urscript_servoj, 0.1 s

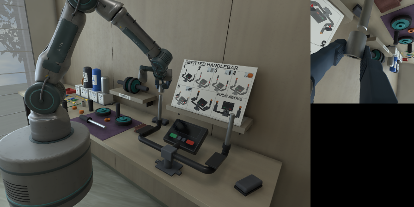R joints 61 19 113 64 57 -120, 445 -358 335, 73 23 -64, -30 96 0, 33. Torso joints 283. Base. Camera -540 -624 579, 91 26 -32, 29 -96 4
servoj([1.0577, 0.3275, 1.9760, 1.1130, 0.9869, -2.0871])
rq_move(161)
set_torso([0.283])
set_base([0.000, 0.000, 0.0000])

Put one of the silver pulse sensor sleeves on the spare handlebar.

servoj([1.0557, 0.3426, 1.9976, 1.1372, 0.9658, -2.1294])
rq_move(253)
